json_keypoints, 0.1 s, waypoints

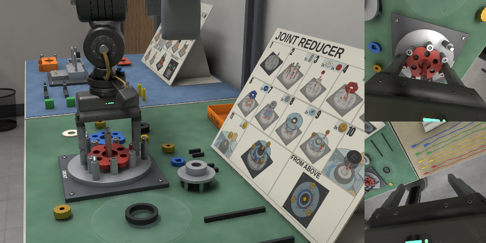R 517 -350 370, 0 0 -100, 0 -100 0, 110. L 462 144 50, 0 0 -100, -98 -17 0, 89. Base. Camera 481 -652 398, 14 93 -34, 99 -15 1
{"right": {"points": [517.2, -350.3, 490.0, 517.1, -285.3, 370.0, 517.1, -415.3, 369.9]}, "left": {"points": [461.8, 144.7, 169.8, 407.8, 134.7, 49.8, 515.6, 153.9, 49.7]}, "base": [0.0, 0.0, 0.000]}

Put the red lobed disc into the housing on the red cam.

{"right": {"points": [516.9, -350.3, 490.1, 516.9, -285.2, 370.1, 516.8, -415.2, 370.1]}, "left": {"points": [461.8, 144.5, 168.4, 412.5, 135.9, 48.5, 510.8, 152.5, 48.3]}, "base": [-0.1, 0.0, 0.000]}
